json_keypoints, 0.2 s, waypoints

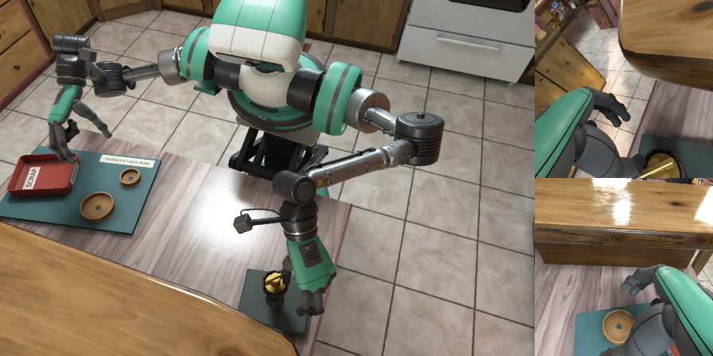R 540 -257 196, 15 51 -85, 97 -23 4, 85, tips 15 -3 124, 23 97 125, 6 97 126, -10 40 66, -21 39 59. L 648 301 141, 10 -9 -99, -63 -77 1, 48, tips 19 -17 125, 24 -79 125, 6 -80 125, -10 -41 66, -21 -39 60. Base. Camera 927 373 887, -54 -25 -80, -41 91 -1
{"right": {"points": [521.3, -317.7, 297.8, 488.9, -244.8, 193.9, 590.7, -269.3, 197.8], "thumb": [15.1, -3.0, 124.4], "index": [23.4, 96.5, 125.3], "middle": [6.1, 97.1, 125.6], "ring": [-9.9, 40.1, 65.8], "little": [-21.3, 39.0, 59.1]}, "left": {"points": [635.8, 311.9, 260.0, 626.2, 275.1, 141.3, 669.0, 327.4, 140.9], "thumb": [19.3, -16.7, 124.6], "index": [23.6, -79.0, 125.5], "middle": [6.1, -79.7, 125.0], "ring": [-9.7, -40.5, 66.2], "little": [-21.5, -39.1, 59.6]}, "base": [0.0, 0.0, 0.000]}

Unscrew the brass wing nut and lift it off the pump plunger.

{"right": {"points": [531.6, -273.8, 296.7, 495.8, -202.5, 192.9, 598.6, -223.5, 196.0], "thumb": [15.2, -3.7, 124.9], "index": [23.3, 96.6, 125.3], "middle": [6.0, 97.3, 125.6], "ring": [-9.9, 40.1, 65.9], "little": [-21.4, 39.0, 59.4]}, "left": {"points": [621.1, 285.0, 260.6, 610.9, 248.3, 141.8, 654.1, 300.8, 141.4], "thumb": [14.3, -16.8, 123.6], "index": [23.5, -78.9, 125.4], "middle": [6.1, -79.6, 125.0], "ring": [-9.8, -40.8, 66.2], "little": [-21.2, -38.9, 60.2]}, "base": [-0.2, 0.1, 0.000]}
